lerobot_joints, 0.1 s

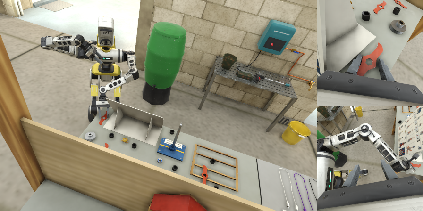R joints 134 48 -90 110 -37 63 -17, 329 -32 343, 6 73 -68, 100 -9 0, 60. L joints 92 5 -109 74 -132 64 90, 625 -9 16, 73 4 -68, 6 -100 0, 48. Torso joints 253. Base. Camera 1724 27 1169, -71 25 -66, 18 97 18
{"right_j1.pos": 133.5, "right_j2.pos": 47.8, "right_j3.pos": -90.4, "right_j4.pos": 110.4, "right_j5.pos": -37.1, "right_j6.pos": 63.1, "right_j7.pos": -17.0, "right_grip.pos": 55, "left_j1.pos": 92.2, "left_j2.pos": 4.9, "left_j3.pos": -109.0, "left_j4.pos": 73.5, "left_j5.pos": -132.3, "left_j6.pos": 64.1, "left_j7.pos": 90.0, "left_grip.pos": 44, "t1.pos": 252.9, "forward.pos": 0.0, "left.pos": 0.0, "turn_left.pos": 0.0}

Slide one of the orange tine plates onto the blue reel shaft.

{"right_j1.pos": 133.5, "right_j2.pos": 47.8, "right_j3.pos": -90.4, "right_j4.pos": 110.4, "right_j5.pos": -37.1, "right_j6.pos": 63.1, "right_j7.pos": -17.1, "right_grip.pos": 55, "left_j1.pos": 92.1, "left_j2.pos": 4.9, "left_j3.pos": -109.1, "left_j4.pos": 73.4, "left_j5.pos": -132.5, "left_j6.pos": 63.9, "left_j7.pos": 90.0, "left_grip.pos": 28, "t1.pos": 252.8, "forward.pos": 0.0, "left.pos": 0.0, "turn_left.pos": 0.0}
